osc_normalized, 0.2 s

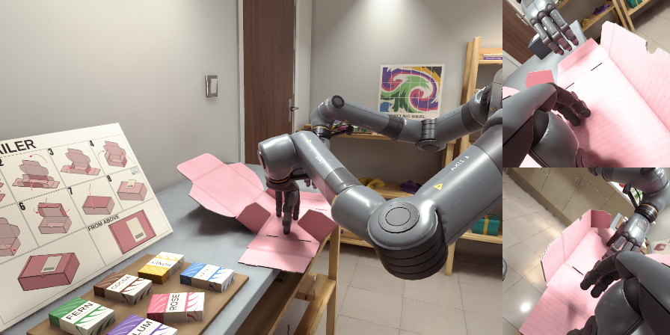R 539 -163 917, -1 6 -100, -15 99 6, 55, tips 16 11 123, 27 83 125, 6 83 125, -16 83 121. L 541 93 879, 1 -1 -100, -24 97 -1, 72, tips 17 -3 124, 28 -93 125, 6 -90 124, -17 -92 121. Base. Camera 209 938 1240, 45 -86 -24, -89 -46 -1

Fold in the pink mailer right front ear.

[-0.138, -0.177, 0.043, 0.088, 0.010, 0.045, -0.15, 0.000, 0.000, 0.000, 0.000, 0.000, 0.000, 0.000, 0.000, 0.000, 0.000, 0.000, 0.000, 0.000, 0.000, 0.000, 0.000, 0.000, 0.000, -0.20, -0.008, 0.005, 0.002, 0.000, 0.000, 0.000, 0.000, -0.008, 0.003, 0.000, 0.000, 0.000, 0.000, 0.000, 0.000]
